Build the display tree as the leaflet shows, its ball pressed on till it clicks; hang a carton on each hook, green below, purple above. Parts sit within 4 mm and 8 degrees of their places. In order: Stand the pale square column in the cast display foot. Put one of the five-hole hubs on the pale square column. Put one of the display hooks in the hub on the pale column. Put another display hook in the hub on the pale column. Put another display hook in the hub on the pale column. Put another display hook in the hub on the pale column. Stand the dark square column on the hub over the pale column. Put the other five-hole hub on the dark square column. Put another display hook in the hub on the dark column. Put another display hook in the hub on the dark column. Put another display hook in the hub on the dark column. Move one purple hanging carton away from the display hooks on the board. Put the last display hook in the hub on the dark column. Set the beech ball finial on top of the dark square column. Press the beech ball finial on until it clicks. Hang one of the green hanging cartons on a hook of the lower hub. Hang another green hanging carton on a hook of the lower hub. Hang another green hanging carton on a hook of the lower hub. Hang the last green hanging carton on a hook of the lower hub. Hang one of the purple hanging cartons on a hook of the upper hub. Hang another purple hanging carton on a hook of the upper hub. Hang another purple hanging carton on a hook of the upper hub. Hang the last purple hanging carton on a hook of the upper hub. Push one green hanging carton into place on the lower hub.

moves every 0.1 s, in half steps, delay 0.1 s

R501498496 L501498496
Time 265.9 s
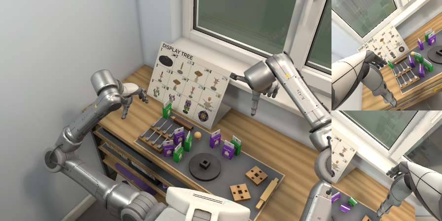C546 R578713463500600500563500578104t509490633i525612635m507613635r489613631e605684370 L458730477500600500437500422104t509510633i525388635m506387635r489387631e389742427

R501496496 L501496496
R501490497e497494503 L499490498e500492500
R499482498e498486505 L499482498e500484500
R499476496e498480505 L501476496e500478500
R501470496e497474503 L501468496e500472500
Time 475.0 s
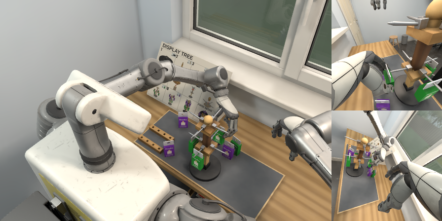C546 R586710410500600500482500598081t511502634i526599635m507600635r489543571e601663297 L544758465468586462424500565040t514479634i526423635m507423635r488454560e472680470

L471502475t500485497
L473504478t500485497
L481504484t500484497
L491500492500500500500t500484497
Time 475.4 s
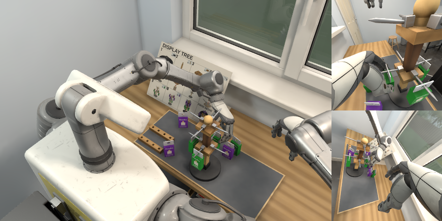C546 R586710410500600500482500598081t511502634i526599635m507600635r489543571e601663297 L539759460467586461423500564040t514479634i526423635m507423635r488454560e467676474

Lt500485497
Lt500485497
L497498500t500485497
Rt501504500i500497500m500496500 Lt500492499i500504499m500504499
Rt501507500i500493500m500493500 L496500501t500499500i500500501m500501500
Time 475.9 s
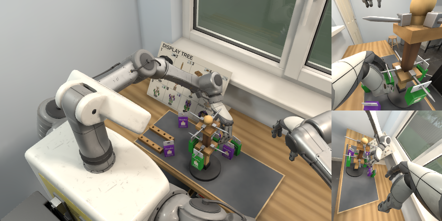C546 R586710410500600500482500598080t511502634i526599635m507599635r489543571e601663297 L539760459467586461423500564040t514479634i526423635m507422635r488454560e466675475

Rt502510500i500490500m500490500 Lt500501500i500499500m500499500
Rt502511500i500489500m500490500
Rt500504500i500499500m500498500 Lt500501500i500499500m500499500
Rt501511500i499496500m500495500r500501498 Li500499500m500499500
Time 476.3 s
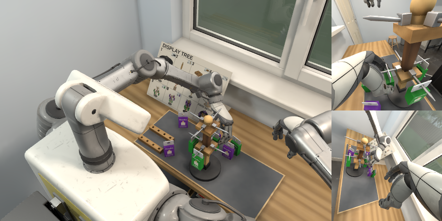C546 R586710410500600500482500598058t513514634i526588636m506588635r489543571e601663297 L539760459467586461423500564044t513481634i526421636m507421636r488454560e466676475

R492506509502498499500t500501500i500498500m500498500r500501500 L500486503t499505500i500495500m500495500r500500501
R485522526505492496500t500501500i500498500m500498500r500500501 L509466511i500494500m500493500r500502505
R478542545509488495500i500499500m500499500 L514448517t499503500m500495500r501501506
R474556562512484492500 L515440521r501501506
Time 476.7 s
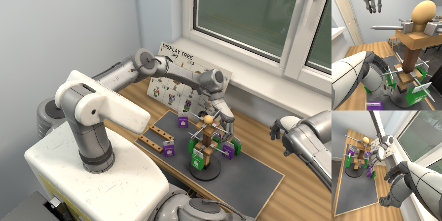C546 R584714414502600502478498598054t513516634i526586636m506586635r489544571e601666300 L540755461467586461423500564053t513485634i526416636m507415636r489455563e467674475

R470562570514480491500 L513426518t500499500r500501506
R467564572515478490500 L505408509r500501505
R464566572515480490500 L500394503
R466566571515480490500 L494390500
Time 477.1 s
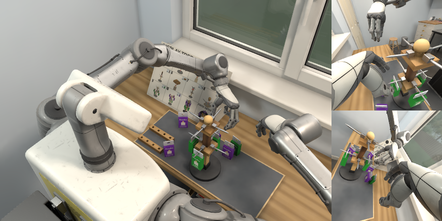C546 R578730431507599513462490592054t513516634i525586636m506585635r489543572e600683315 L543735464467586461423500564054t513484634i526415636m507414636r489456571e466660477

R469566571515480490500 L490392501500500500500
R470566573515480490500 L485392504502496499500e481424508
R469566571515480490500 L463412515506490498500
R469566571517480489500 L432442531515480496500
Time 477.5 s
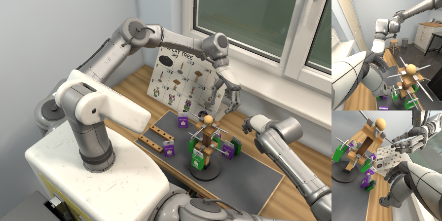C546 R572742445510597523450485585054t513516634i525586636m506585635r489543572e597693325 L541715465469587462422499562053t513484634i526415636m507414636r489456571e462647479

R467566572517480489500 L407470542518472493500
R465566574515480490500 L397486548521470490500
R472564563512482490500 L397496548522470492500
R482562544509488492500 L401496547522470492500
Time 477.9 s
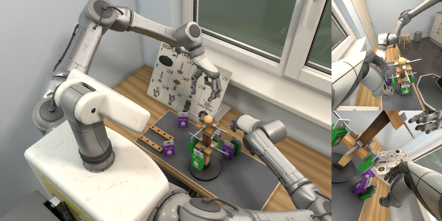C546 R565759463512593535435481573054t513516634i525586636m506585635r489543572e589703342 L520710476482594472409496542053t513484634i526415636m507414636r489456571e429629486

R491546523507492496500 L403496546522470492500
R498520507 L403496543522470492500
L403496543522470492500
L403496543523470493500e394488477
